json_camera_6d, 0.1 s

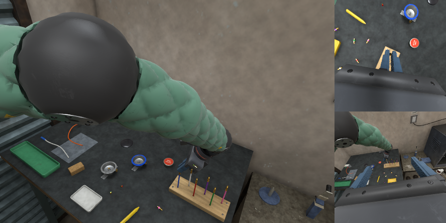R -25 122 116, 42 -14 90, 89 25 -38, 110. L 55 219 744, -52 62 59, 31 -50 81, 7. Camera 727, 6 -84 -54
{"right": {"position": [-0.025, 0.122, 0.116], "rotation": [0.169, -0.957, -0.234, 0.891, 0.250, -0.380], "gripper": 0.110}, "left": {"position": [0.055, 0.219, 0.744], "rotation": [-0.791, -0.608, -0.068, 0.315, -0.500, 0.807], "gripper": 0.007}}

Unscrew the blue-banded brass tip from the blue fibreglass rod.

{"right": {"position": [-0.025, 0.122, 0.116], "rotation": [0.170, -0.957, -0.234, 0.891, 0.251, -0.378], "gripper": 0.110}, "left": {"position": [0.054, 0.219, 0.745], "rotation": [-0.835, -0.473, -0.282, 0.024, -0.542, 0.840], "gripper": 0.000}}
